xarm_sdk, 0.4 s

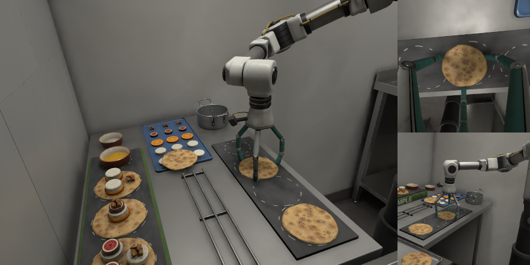R 516 -192 20, 0 0 -100, -63 -78 0, 117, tips 0 -62 200, 57 33 199, -57 33 199. Base. Camera 910 390 499, -30 -84 -45, -93 37 -7
arm.set_servo_cartesian([516.0, -192.1, 20.1, 179.9, 0.0, -38.8])
arm.set_gripper_position(567)
arm.move_thumb(0.0, -62.4, 199.8)
arm.move_index(56.5, 33.2, 199.3)
arm.move_middle(-57.2, 33.3, 199.3)
base.move(0.0, 0.0, 0.0)

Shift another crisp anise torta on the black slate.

arm.set_servo_cartesian([515.0, -205.6, 27.2, 179.9, 0.1, -40.5])
arm.set_gripper_position(494)
arm.move_thumb(0.0, -57.9, 199.7)
arm.move_index(50.0, 29.2, 200.0)
arm.move_middle(-50.7, 29.5, 200.1)
base.move(0.0, -0.1, 0.0)
